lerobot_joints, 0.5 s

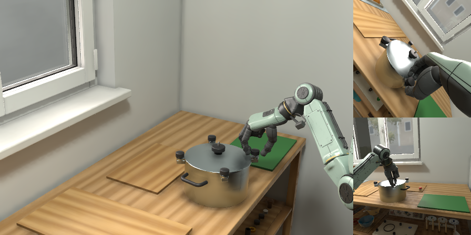R joints 23 -6 135 31 -95 -47, 470 -35 940, 17 -5 -98, 82 57 11, 32, tips 19 31 148, 31 81 150, 8 81 150, -13 49 79. Torso joints 665. Base. Camera -448 1210 1662, 67 -64 -37, -68 -73 2
{"j1.pos": 22.5, "j2.pos": -6.2, "j3.pos": 135.0, "j4.pos": 31.2, "j5.pos": -95.1, "j6.pos": -47.2, "grip.pos": 27, "thumb_x.pos": 19.4, "thumb_y.pos": 30.6, "thumb_z.pos": 148.4, "index_x.pos": 31.2, "index_y.pos": 81.5, "index_z.pos": 150.2, "middle_x.pos": 8.4, "middle_y.pos": 81.2, "middle_z.pos": 149.9, "ring_x.pos": -13.3, "ring_y.pos": 48.7, "ring_z.pos": 79.4, "t1.pos": 665.0, "forward.pos": 0.0, "left.pos": 0.0, "turn_left.pos": 0.0}

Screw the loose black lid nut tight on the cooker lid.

{"j1.pos": 27.4, "j2.pos": 2.6, "j3.pos": 125.5, "j4.pos": 47.9, "j5.pos": -111.4, "j6.pos": -72.9, "grip.pos": 27, "thumb_x.pos": 19.3, "thumb_y.pos": 30.8, "thumb_z.pos": 148.4, "index_x.pos": 31.5, "index_y.pos": 82.0, "index_z.pos": 150.2, "middle_x.pos": 8.3, "middle_y.pos": 81.2, "middle_z.pos": 149.8, "ring_x.pos": -13.3, "ring_y.pos": 49.0, "ring_z.pos": 78.9, "t1.pos": 665.0, "forward.pos": 0.1, "left.pos": 0.0, "turn_left.pos": 0.0}
